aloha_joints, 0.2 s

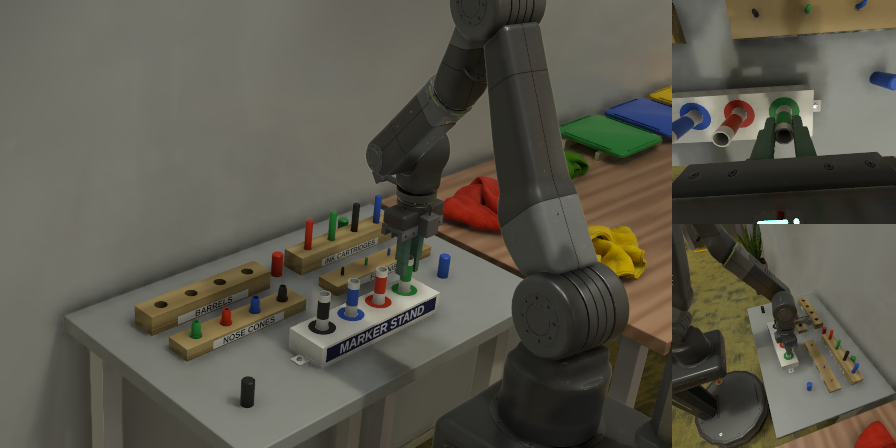R joints 13 39 101 0 41 -13, 463 -156 88, 0 0 -100, 1 -100 0, 20. Torso joints 492. Base. Camera -517 1135 960, 60 -67 -44, -72 -69 8
[0.218, 0.678, 1.755, 0.001, 0.709, -0.227, 0.18, 0.492, 0.000, 0.000, 0.000]

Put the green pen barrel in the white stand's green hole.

[0.219, 0.680, 1.755, 0.001, 0.708, -0.227, 0.31, 0.492, 0.000, 0.000, 0.000]
